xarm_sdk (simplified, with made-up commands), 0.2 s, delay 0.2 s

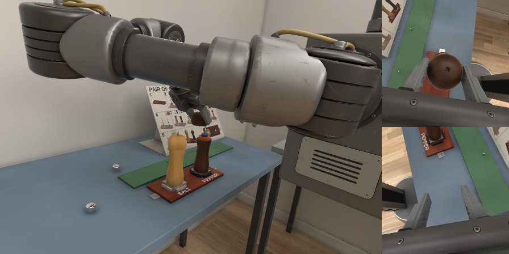R 440 -242 163, 5 64 -76, 100 -8 0, 52. L 447 57 214, 1 -64 -77, -100 -2 0, 54. Camera -19 605 392, 65 -71 -28, -72 -69 9
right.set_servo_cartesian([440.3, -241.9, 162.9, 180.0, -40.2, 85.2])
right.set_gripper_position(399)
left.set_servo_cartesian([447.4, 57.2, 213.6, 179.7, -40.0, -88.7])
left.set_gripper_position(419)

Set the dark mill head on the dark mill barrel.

right.set_servo_cartesian([440.5, -242.4, 162.6, 180.0, -40.3, 85.2])
left.set_servo_cartesian([448.7, 23.8, 203.7, 179.8, -40.0, -88.7])
left.set_gripper_position(343)
